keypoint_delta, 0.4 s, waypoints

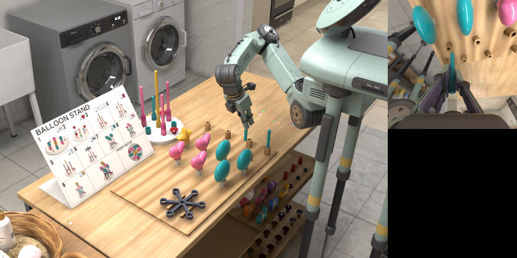R 190 883 1422, 33 91 24, -61 1 79, 10. Base. Camera 1068, 0 54 84, 100 1 0

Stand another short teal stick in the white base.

R385461508463505528465505499 B500500500
